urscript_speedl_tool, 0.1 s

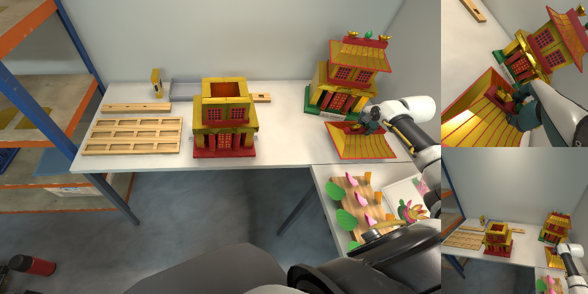R 556 584 538, 21 98 1, -5 0 100, 18, tips 15 29 124, 23 62 125, 6 62 125, -10 41 57, -21 40 52. Base. Camera 692, 1 79 61, 100 -1 0

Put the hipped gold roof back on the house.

speedl(in_tool([0.094, 0.045, -0.156, 0.01, 0.03, 0.00]), a=5)
rq_move(247)
set_thumb([0.000, 0.000, 0.000])
set_index([0.000, 0.000, 0.000])
set_middle([0.000, 0.000, 0.000])
set_ring([0.000, 0.000, 0.000])
set_little([0.000, 0.000, 0.000])
set_base([0.000, 0.000, 0.00])
